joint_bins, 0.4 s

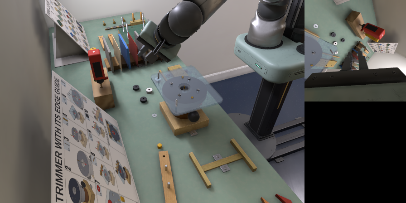R joints -40 45 -18 67 -34 75 -14, 658 169 258, 28 -66 -70, 67 -39 63, 15. Torso joints 526. Base. Camera 837 805 641, -22 -72 -66, -94 33 -5

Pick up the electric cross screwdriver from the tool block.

142 117 124 132 152 102 151 34 128 128 128 128
